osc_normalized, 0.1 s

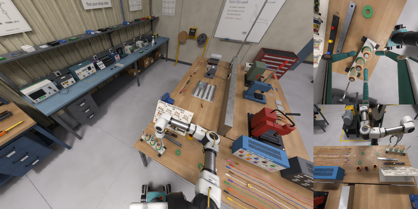R 476 -39 181, 1 0 -100, -76 64 0, 71, tips 0 -42 199, 36 21 199, -36 21 199. Base. Camera 58 -7 1137, 68 -1 -73, -2 -100 0

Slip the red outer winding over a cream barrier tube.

[0.007, -0.124, 0.011, 0.000, 0.000, 0.000, 0.17, 0.000, 0.000, 0.000, 0.000, 0.000, 0.000, 0.000, 0.000, 0.000, 0.000, 0.000, 0.000]
